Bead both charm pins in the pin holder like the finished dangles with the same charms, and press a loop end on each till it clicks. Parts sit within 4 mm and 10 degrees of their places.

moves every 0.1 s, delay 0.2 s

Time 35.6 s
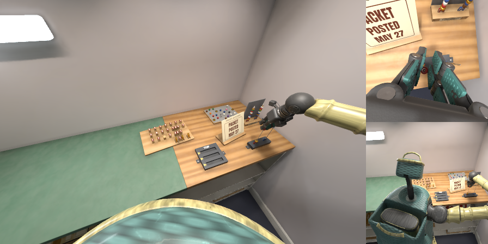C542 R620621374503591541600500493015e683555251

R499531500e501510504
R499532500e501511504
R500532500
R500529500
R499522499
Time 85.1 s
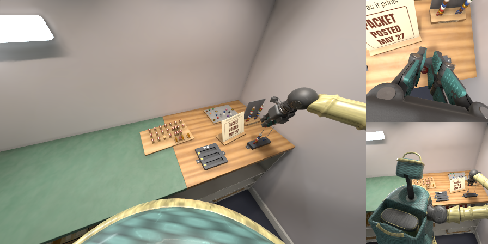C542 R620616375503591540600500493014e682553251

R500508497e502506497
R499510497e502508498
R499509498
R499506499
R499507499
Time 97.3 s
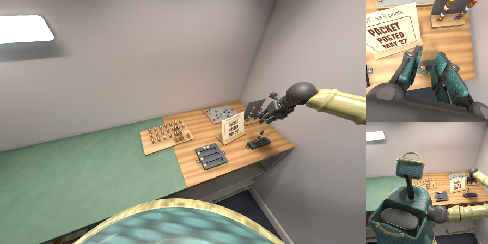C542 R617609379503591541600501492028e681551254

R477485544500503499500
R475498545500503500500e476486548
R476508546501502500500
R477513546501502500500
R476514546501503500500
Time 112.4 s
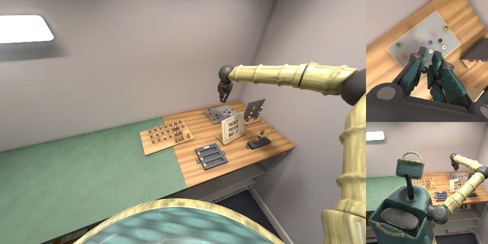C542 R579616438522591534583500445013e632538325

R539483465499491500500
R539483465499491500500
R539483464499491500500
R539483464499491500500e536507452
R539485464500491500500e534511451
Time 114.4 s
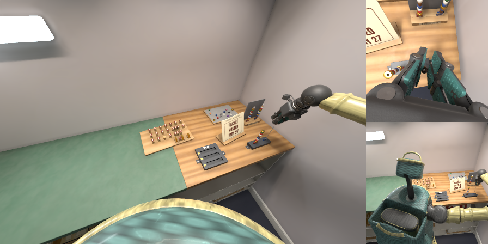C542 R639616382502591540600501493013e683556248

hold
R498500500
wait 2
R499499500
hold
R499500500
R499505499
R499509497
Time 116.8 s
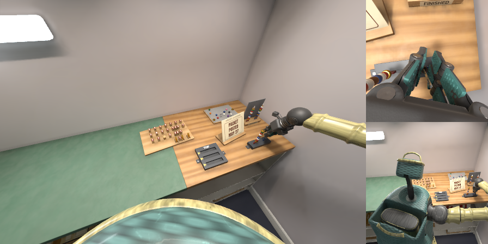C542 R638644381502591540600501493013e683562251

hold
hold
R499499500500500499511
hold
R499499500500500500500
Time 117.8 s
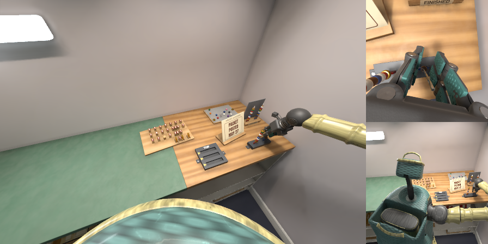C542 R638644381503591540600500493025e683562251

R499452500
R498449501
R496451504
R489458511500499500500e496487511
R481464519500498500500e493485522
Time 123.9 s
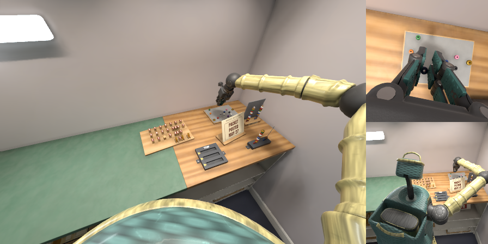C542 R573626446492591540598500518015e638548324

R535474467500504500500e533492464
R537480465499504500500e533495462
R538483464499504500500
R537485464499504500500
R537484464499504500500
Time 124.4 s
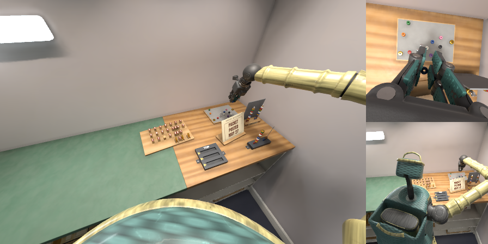C542 R590610429495591541599500512015e653541306

R537483464500504500500
R538484464499504500500
R538487463499504500500
R538491463499504500500
R538502463499504500500
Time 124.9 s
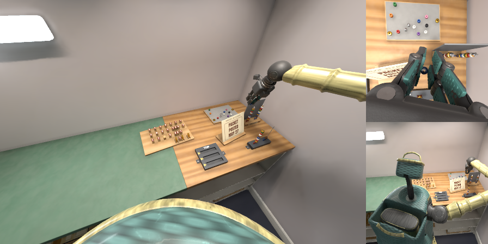C542 R610601410498591541600500505015e668540283

R537513464499504500500e521521458
R534523467500504500500e518524462
R531528470499504500500e515523465
R525525475499504499500
R520520480500503499500
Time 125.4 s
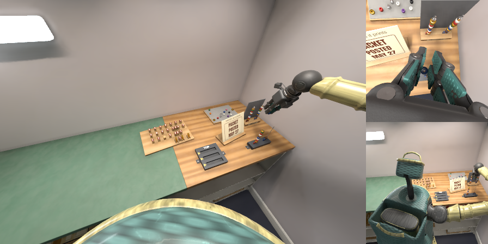C542 R630607391500591541600501497015e679548260

R514514486500502500500
R510510490
R504505495
hold
hold
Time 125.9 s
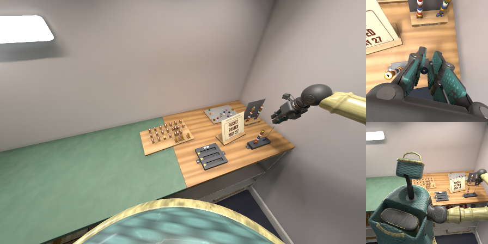C542 R639616382502591541600501493015e683556248

hold
hold
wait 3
R498504498
R497509496
R498510496
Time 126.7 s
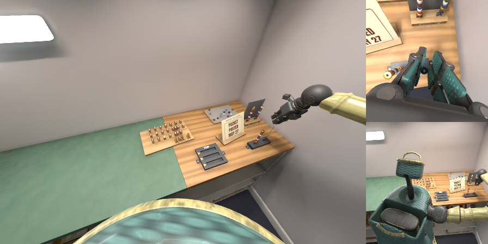C542 R639616382502591541600501493015e683556248

R499507498
R499506499
R499508499
R499515499
R500522500
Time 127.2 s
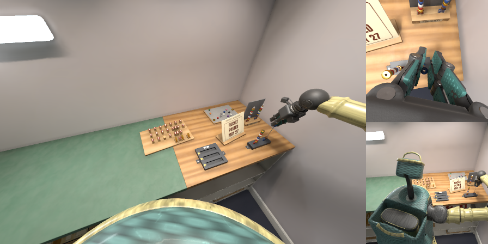C542 R638620381502591541600501493015e684557247

R500528500
R499531500
R499532499
R499528500
R499521500
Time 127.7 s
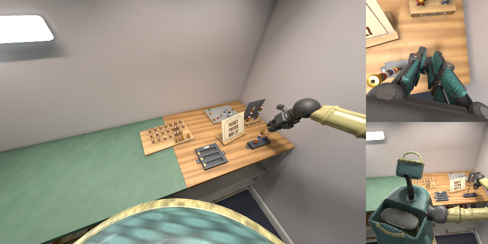C542 R638633381502591540600501493015e684560248

R499515499
R499508499
hold
hold
R499499500500500500513
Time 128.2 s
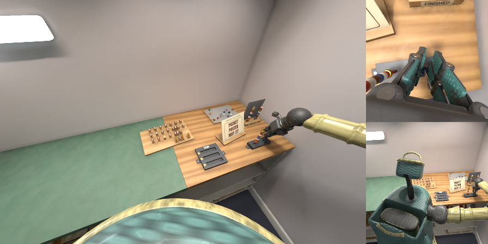C542 R638644380502591541600501493015e683561250

hold
hold
hold
R500497500
R500488500e501500496
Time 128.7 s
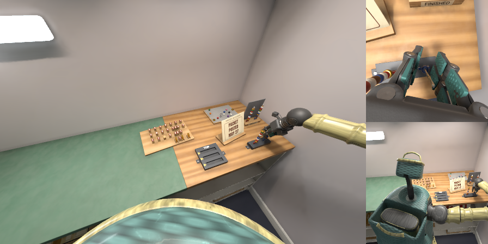C542 R638644381502591541600501493028e683561250

R499477500e501499495
R499464500e501495493
R499453500e500492494
R498450502
R498451505
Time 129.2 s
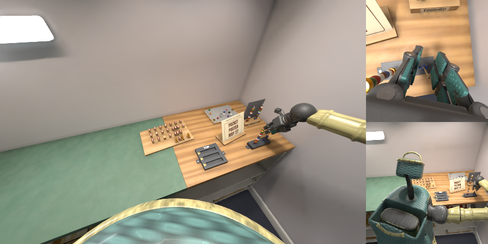C542 R638634381502591541600501493028e684561248

R495457516500503499500
R491463528500506499500
R488468538499507500500
R486472543499507500500
R485478547500507500500
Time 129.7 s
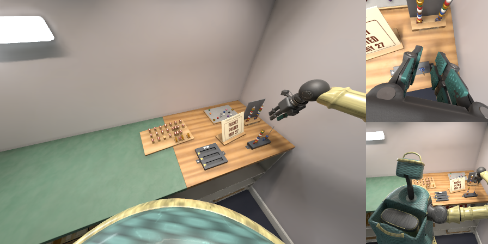C542 R637612385504591541600500490028e681552254

R485486549501508499500e477483549
R484493551501508499500
R484497552501507500500
R484499552501507500500
R484499551501507499500
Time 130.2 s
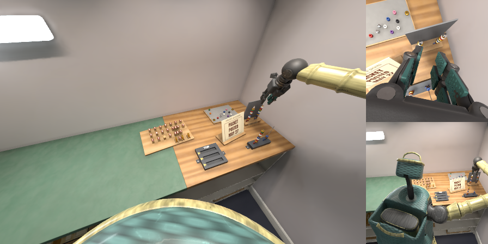C542 R630600410509592539597500477028e670540279

R483499552501507499500
R483499552501507500500
R484499552501507500500
R485501551501508499500
R485508549501508499500
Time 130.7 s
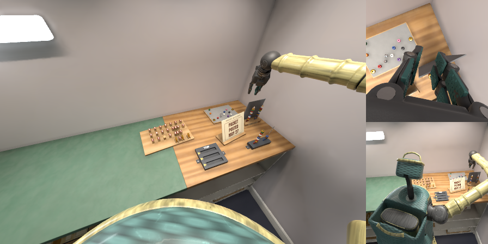C542 R621599440514592537593500463028e651536306

R486518543501508499500
R491532532
R495544521
R499552510
R500555503
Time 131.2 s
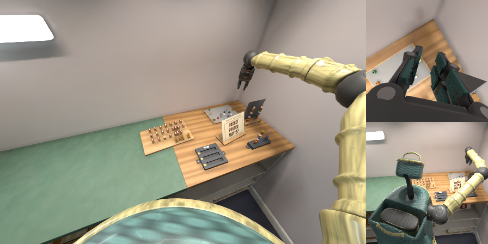C542 R614607464519592534587500451028e631542328

R500555499
R500551499
R500544499
R499537499
R499525499
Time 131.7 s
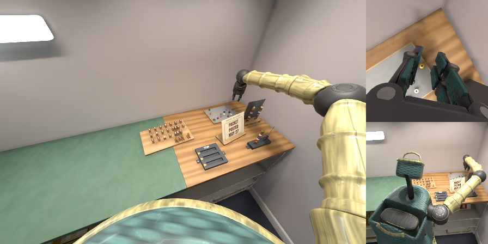C542 R613632467520592535587500451028e628555333

R500516499
R500507499
hold
hold
R499509500
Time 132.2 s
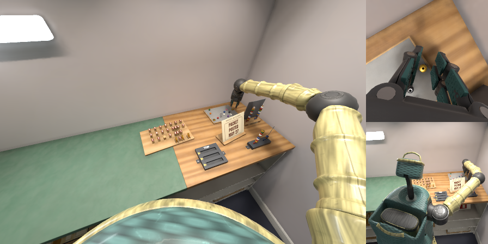C542 R613648467520591535587500451028e628561334

R499518500
R500520500
R501513500
R500506499
hold
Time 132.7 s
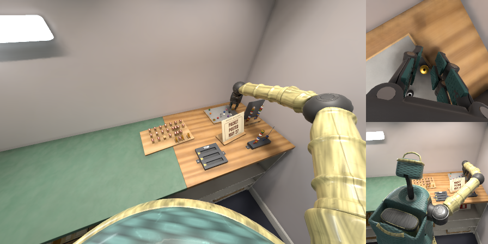C542 R613654467520591535587500451028e627564335

hold
hold
R500500500500500500490
R500500500500500500490
R500501500500500500490
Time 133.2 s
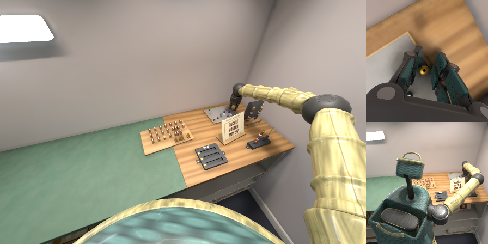C542 R613655467520591535587500451028e627565335

hold
R500499500
R499490500
R499477500
R500461500e505484495
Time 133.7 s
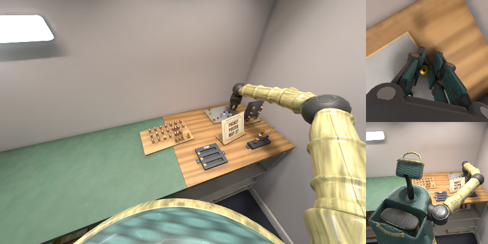C542 R613655467520591535587500451018e627565335

R500451499
R499446500
R499445500
R499444500
R500445499
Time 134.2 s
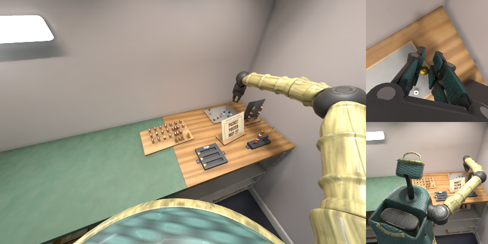C542 R613632467519591536587500451018e629556332

R502447494
R504452486
R508462474500497500500
R511474463500494500500
R515487454500493500500
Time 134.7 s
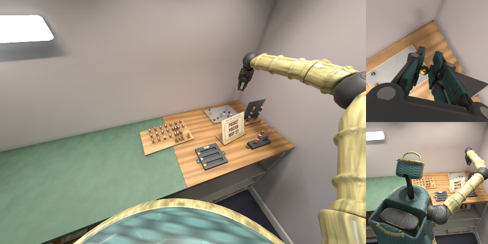C542 R614604463519591536588500452018e631542327

R516496450499492500500
R516501448499492501500
R515502447499493501500
R516503447499493500500e538507452
R516503448499492500500
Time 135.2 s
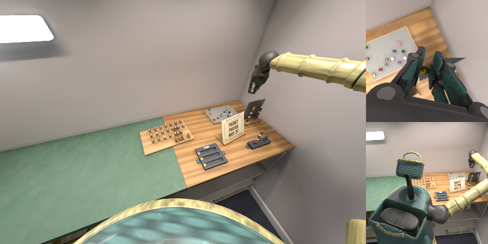C542 R622599437514591539593500464018e652536305

R516503448499492501500
R515502448499493501500
R515507447499493500500
R514512449499492500500
R514519452499492500500
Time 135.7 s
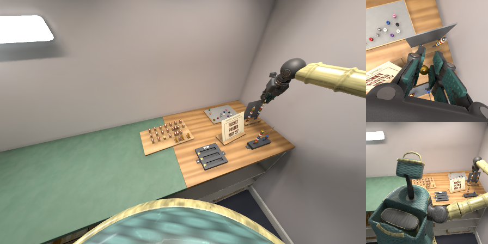C542 R630600412510591540597500476018e670540278

R513524458499493500500
R510527465499494500500
R507524473499495501500
R504517481499496500500
R502511487
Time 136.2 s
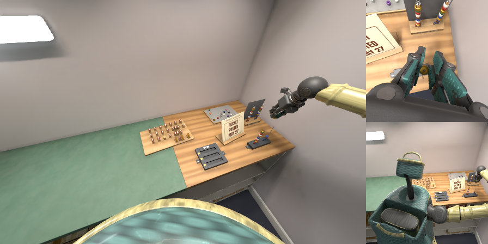C542 R637611387504591541599500490018e681551254

R501505494500499500500
R500502498
hold
hold
R498505498
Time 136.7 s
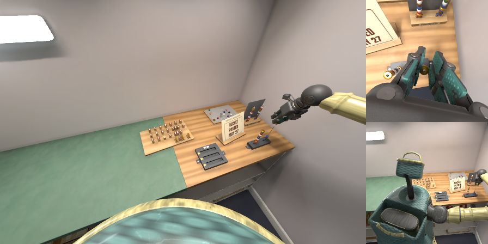C542 R639616382503591541600500493018e683555248

R498511496
R499512496e501508499
R499509498
R499508499
R499510500
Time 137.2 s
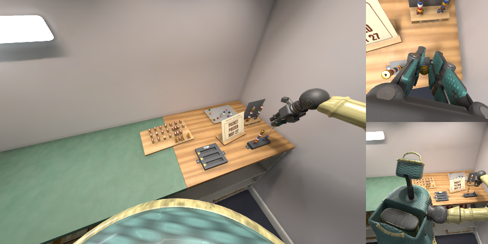C542 R638620381503591541600500493018e683557247

R499519500
R499528500
R500533500
R499532500
R499525499
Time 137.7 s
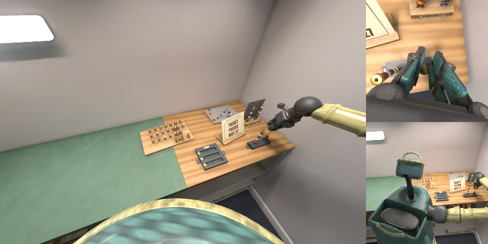C542 R638631381503591541600500493018e684559248

R499517499
R499508500
hold
hold
hold
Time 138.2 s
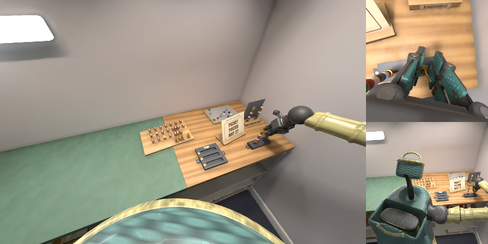C542 R638641381503591541600500493018e683561250

R500499499500500500506
hold
R499500500
hold
R499493500
R499482500
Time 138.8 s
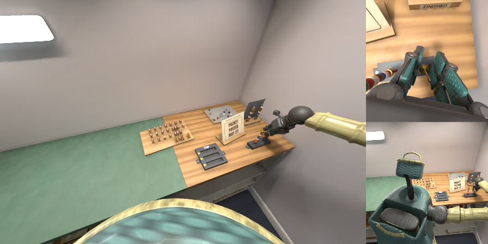C542 R638641381503591541600500493024e684561250

R499468500
R499456500
R498450502e499492498
R496452506500501500500
R491456515500502500500
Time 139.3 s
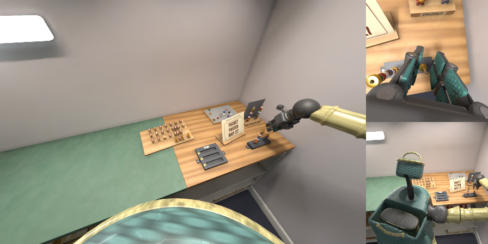C542 R638628380503591541600500493024e684559248

R484461526499504500500
R479465535499505500500
R476469539500506499500
R474474541501507499500
R473484544500507500500
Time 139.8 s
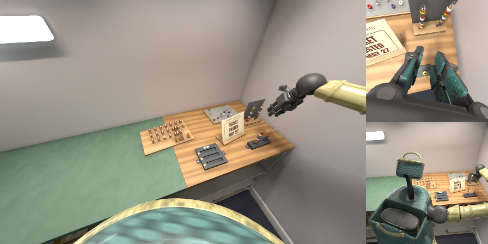C542 R632606391504592540599501488024e680548258

R471494546500506500500e473484551
R470501548501505500500e472490550
R471505547501506500500e470492549
R471505547501506499500e467493549
R470506547501506499500
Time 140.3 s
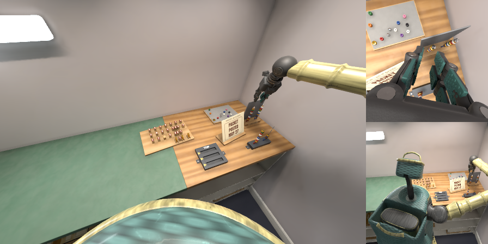C542 R618599415509592539597500476024e666537285

R470506547501506500500
R471507546501506500500
R472509546501506500500
R474517543501505499500
R478529537501504499500
